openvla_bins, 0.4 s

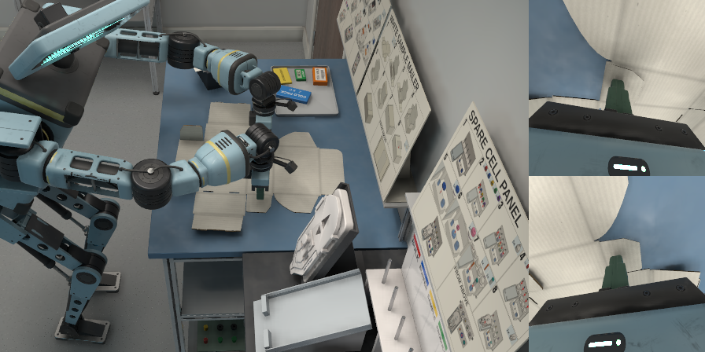R -11 53 1749, -2 70 71, -3 71 -70, 0. L -3 -98 1912, -2 79 62, -3 62 -79, 0. Base. Camera 1318, 3 -70 -72

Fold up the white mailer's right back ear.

126 170 107 127 128 129 1 128 128 128 128 128 128 0 128 128 128
